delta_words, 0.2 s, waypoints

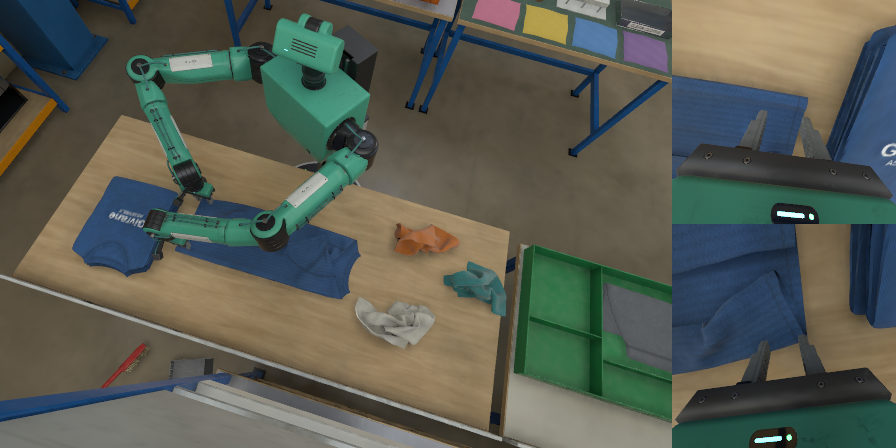R -426 1260 596, 0 100 0, -96 0 28, 39. L -480 1247 406, 0 100 0, -96 0 29, 46. Base. Camera 2123, 7 93 37, 100 -8 0

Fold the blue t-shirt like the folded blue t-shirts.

R down 8 near 1 tipaway 0 L left 7 down 11 away 2 ccw 1 B500500499
